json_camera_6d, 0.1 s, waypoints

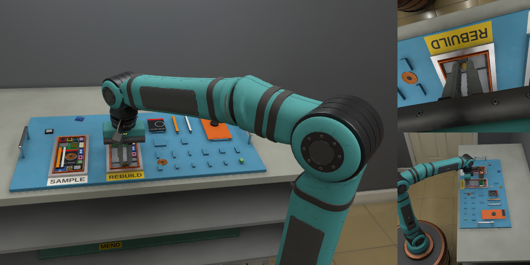R -212 79 1067, -8 83 55, -97 5 -22, 11. Camera 710, 8 -83 -55
{"arm": {"position": [-0.212, 0.079, 1.067], "rotation": [0.213, 0.556, -0.803, -0.974, 0.052, -0.223], "gripper": 0.011}}

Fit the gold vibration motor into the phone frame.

{"arm": {"position": [-0.212, 0.079, 1.067], "rotation": [0.213, 0.557, -0.803, -0.973, 0.051, -0.223], "gripper": 0.000}}
